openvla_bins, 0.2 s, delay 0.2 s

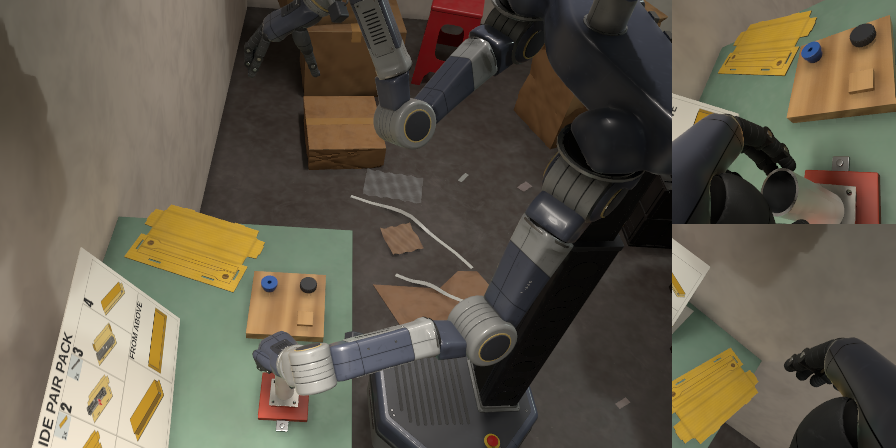R -97 -286 1119, -7 66 75, -100 0 -9, 96, tips 15 -12 123, 21 106 124, 4 106 125, -13 107 122, -28 104 102. L -97 281 1152, -6 66 75, 54 65 -53, 40, tips 14 -19 125, 23 -74 126, 6 -74 125, -10 -43 56, -22 -42 51. Base. Camera 1173, 7 -66 -75

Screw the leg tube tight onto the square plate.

128 128 128 128 128 128 255 128 128 128 128 128 128 128 128 128 128 128 128 128 128 128 128 128 128 133 78 71 111 128 128 128 128 128 128 128 128 128 128 129 131 129 129 131 128 128 128
